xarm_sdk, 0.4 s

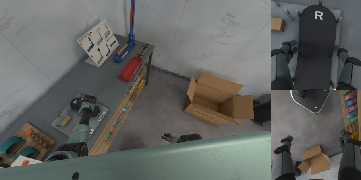R 165 -238 926, 6 0 -100, 85 53 5, 126, tips 0 -75 146, 12 74 147, -12 74 147. L 530 340 839, 27 47 -84, 87 -49 1, 105, tips 0 62 146, 12 -60 147, -12 -61 147. Base. Camera 121 -9 1649, 54 -7 -84, -13 -99 0
right.set_servo_cartesian([165.0, -237.8, 926.3, 177.0, 1.8, 122.0])
right.set_gripper_position(850)
right.move_thumb(0.0, -74.9, 145.6)
right.move_index(11.5, 73.7, 146.7)
right.move_middle(-11.5, 73.7, 146.7)
left.set_servo_cartesian([530.3, 340.5, 838.8, 179.4, -32.7, 60.8])
left.set_gripper_position(710)
left.move_thumb(0.0, 61.9, 145.6)
left.move_index(11.5, -60.4, 146.9)
left.move_middle(-11.5, -60.5, 146.9)
base.move(0.0, 0.0, 0.0)

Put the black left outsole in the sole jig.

right.set_servo_cartesian([164.9, -237.8, 926.3, 176.9, 1.8, 122.0])
right.move_index(11.5, 73.6, 146.8)
right.move_middle(-11.5, 73.6, 146.8)
left.set_servo_cartesian([527.5, 345.2, 868.0, 180.9, -32.7, 56.6])
left.set_gripper_position(704)
left.move_thumb(0.0, 60.9, 145.6)
left.move_index(11.5, -60.6, 146.8)
left.move_middle(-11.5, -59.5, 146.9)
